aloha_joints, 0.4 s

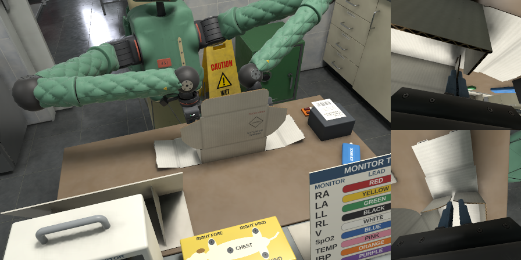R joints 109 39 -96 117 101 -88 -5, 666 -77 84, 9 -1 -100, -99 14 -9, 14. L joints 127 44 -125 124 68 -57 80, 745 155 53, 60 -8 -79, 12 99 0, 2. Torso joints 444. Base. Camera 1475 -290 832, -72 20 -67, 34 94 -8
[2.217, 0.774, -2.188, 2.172, 1.184, -0.996, 1.399, 0.02, 1.909, 0.678, -1.682, 2.035, 1.758, -1.535, -0.089, 0.13, 0.444, 0.000, 0.000, 0.000]

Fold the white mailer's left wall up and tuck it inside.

[2.211, 0.769, -2.191, 2.160, 1.212, -0.993, 1.380, 0.00, 1.889, 0.662, -1.679, 1.975, 1.791, -1.550, -0.120, 0.44, 0.443, 0.000, 0.000, 0.000]
